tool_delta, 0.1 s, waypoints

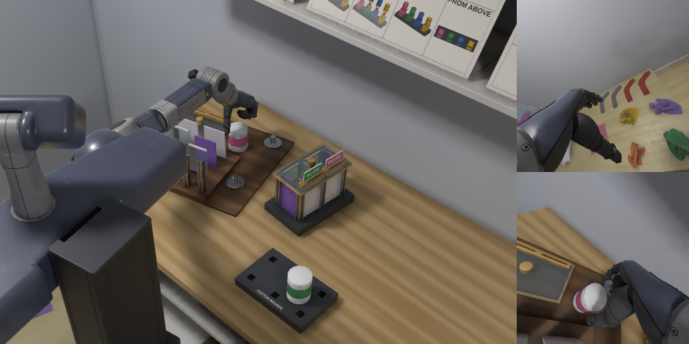R -45 1195 1570, 0 100 0, 66 0 75, 53, tips 15 0 125, 15 93 125, 6 43 74, -10 40 66, -21 39 59. L -764 955 1070, 0 100 0, 85 0 -53, 96, tips 15 12 123, 21 -106 124, 4 -106 125, -13 -107 122, -28 -104 102. Base. Camera 1292, 1 66 75, 100 -1 0

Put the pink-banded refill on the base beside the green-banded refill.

R500500505500500500496t500504500i500495500m500500499r500500500l501500500 L500500500500500500500 B500500500
